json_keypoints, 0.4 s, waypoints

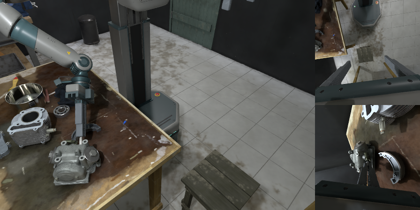R 432 -610 72, 65 -46 -60, -38 49 -78, 4. L 616 -73 455, 0 0 -100, 0 100 0, 128. Camera 968 -717 633, -56 49 -67, 65 76 1
{"right": {"points": [353.6, -554.3, 144.3, 436.2, -615.9, 81.5, 427.0, -603.9, 62.3]}, "left": {"points": [616.4, -72.9, 574.9, 616.1, 1.3, 455.0, 616.0, -146.7, 454.8]}}

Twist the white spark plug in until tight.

{"right": {"points": [354.7, -554.1, 143.5, 428.8, -619.5, 74.7, 436.0, -601.5, 68.3]}, "left": {"points": [616.6, -73.0, 574.7, 616.4, 1.0, 454.8, 616.4, -147.0, 454.7]}}
